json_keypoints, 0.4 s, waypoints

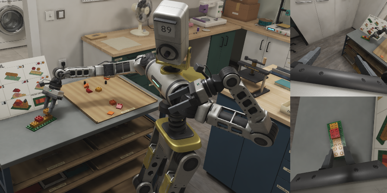R 572 -376 64, 38 28 -88, 60 -80 1, 30. L 202 344 453, 80 -30 -52, -42 -90 -13, 110. Base. Camera 663 1190 985, -34 -81 -47, -93 35 7
{"right": {"points": [527.1, -409.0, 170.5, 557.3, -355.7, 64.2, 587.5, -396.2, 64.5]}, "left": {"points": [105.9, 380.1, 515.6, 174.2, 285.2, 445.2, 229.3, 401.9, 461.5]}, "base": [0.0, 0.0, 0.000]}

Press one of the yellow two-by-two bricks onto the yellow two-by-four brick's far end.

{"right": {"points": [525.6, -408.4, 167.5, 564.6, -367.0, 61.3, 577.1, -383.8, 61.4]}, "left": {"points": [106.0, 380.2, 515.6, 174.3, 285.3, 445.2, 229.3, 401.9, 461.4]}}
